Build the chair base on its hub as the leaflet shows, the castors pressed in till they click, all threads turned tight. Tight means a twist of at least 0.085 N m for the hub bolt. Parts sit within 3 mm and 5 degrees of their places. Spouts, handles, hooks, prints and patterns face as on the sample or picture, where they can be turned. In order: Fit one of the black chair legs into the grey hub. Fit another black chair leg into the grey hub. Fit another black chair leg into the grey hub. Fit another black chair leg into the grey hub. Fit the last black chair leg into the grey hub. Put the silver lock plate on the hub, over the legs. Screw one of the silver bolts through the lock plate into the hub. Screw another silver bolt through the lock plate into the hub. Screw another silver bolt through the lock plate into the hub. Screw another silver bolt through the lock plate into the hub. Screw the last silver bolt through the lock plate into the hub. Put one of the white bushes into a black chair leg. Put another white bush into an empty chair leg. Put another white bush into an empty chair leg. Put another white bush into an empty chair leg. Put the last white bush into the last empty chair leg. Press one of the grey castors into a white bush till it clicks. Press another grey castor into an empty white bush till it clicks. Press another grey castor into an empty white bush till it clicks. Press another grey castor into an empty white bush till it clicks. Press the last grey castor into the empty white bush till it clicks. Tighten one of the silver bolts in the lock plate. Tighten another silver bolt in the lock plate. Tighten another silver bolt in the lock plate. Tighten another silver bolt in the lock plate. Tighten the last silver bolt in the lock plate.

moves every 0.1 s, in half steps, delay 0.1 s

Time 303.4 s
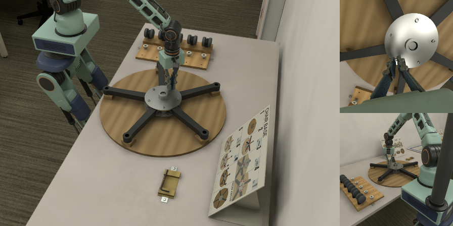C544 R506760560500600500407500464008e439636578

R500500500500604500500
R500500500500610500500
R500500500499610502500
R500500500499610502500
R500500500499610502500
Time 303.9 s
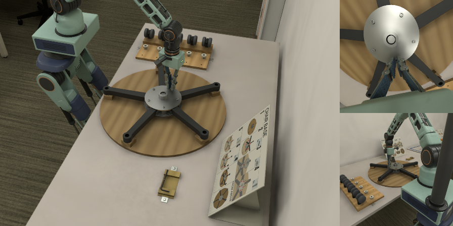C544 R506760560500600500419500559008e443634586

R499500502499608502500
R499500502499610502500
R499500502500610500500e522500540
R499500502500610500500
R499500502499610502500
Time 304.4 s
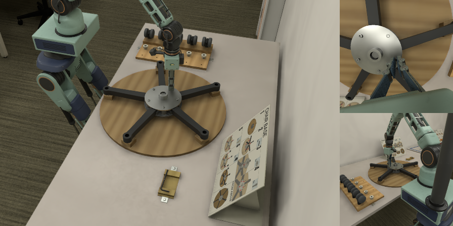C544 R506760560501600500510500599008e448633595

R499500502501610503500
R499500502501610503500
R499500502500610500500
R501500503500612500500
R501500503499610502500
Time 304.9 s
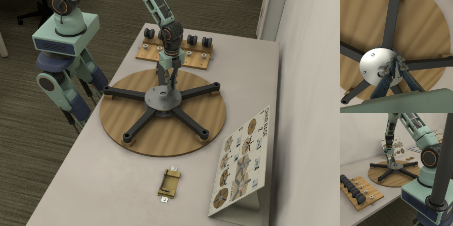C544 R506760560501600500591499540008e453635604

R501500503499608502500
R501500503500610500500
R501500503500612500500
R501500503500612500500
R501500503500610500500
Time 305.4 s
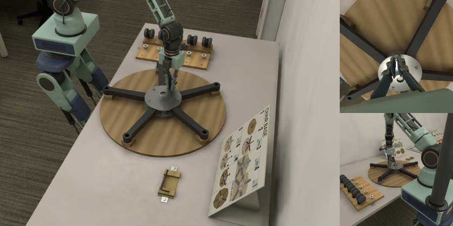C544 R506760560501600500581500441008e458638613

R501500503502608501500
R501500503502598501500
R502500504499582502510
R502500504499550502508
hold
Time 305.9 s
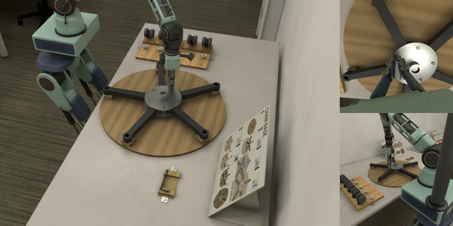C544 R506760560500600500506500400013e462643620

hold
R499500497500494500500
R498500499500464500500
R498500499500430500500
R498500499500406500500e488486478
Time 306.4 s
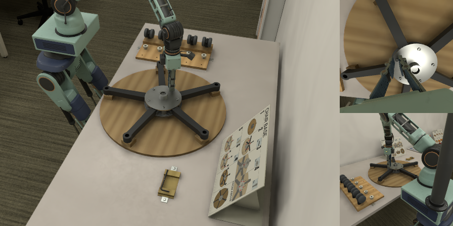C544 R506760560500600500522500402016e462642620

R500500500501394498500
R500500500500390500500
R501500498500390500500
R500500500500390500500
R500500500500388500500
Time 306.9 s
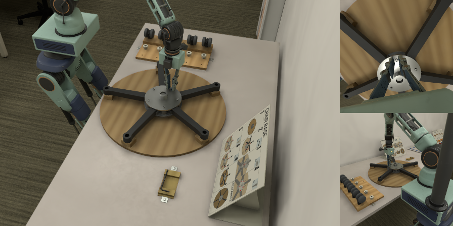C544 R506760560500600500594500466016e458638612

R499500502502390501500
R500500500503390499500
R501498498501390498500
R498500499500390500500
R500500500500388500500
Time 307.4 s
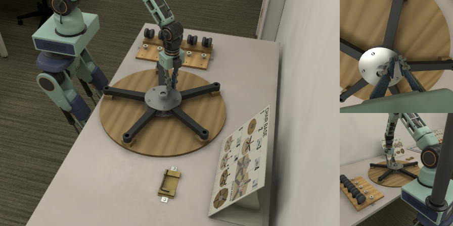C544 R506760560500600500577500564016e453635603

R500500500500390500500
R500500500500390500500
R500500500500390500500
R500500500501392498500
R498500499503390499500e485500472
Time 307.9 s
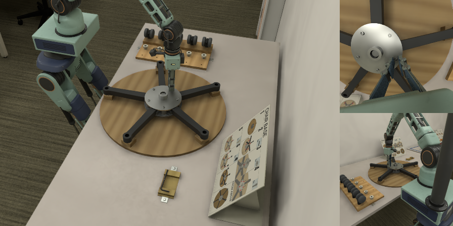C544 R506760560500600500482500598016e448634594

R498500499500390500500
R500502500500390500500
R500500500500390500500
R500500500500390500500
R500500500500390500500
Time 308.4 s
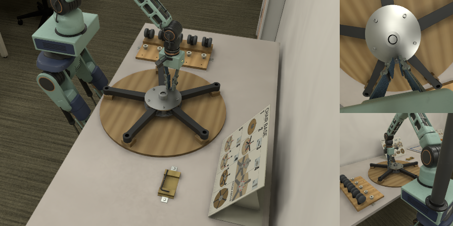C544 R506760560500600500406500534016e443634586

R500500500500392500500
R500500500500400500500
R500500500500416500500
R500500500502450501500
hold
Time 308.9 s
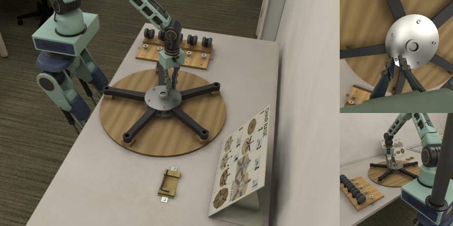C544 R506760560500600500414500448016e439636579

R502500501501498498500
R500500500501500498484
hold
hold
hold
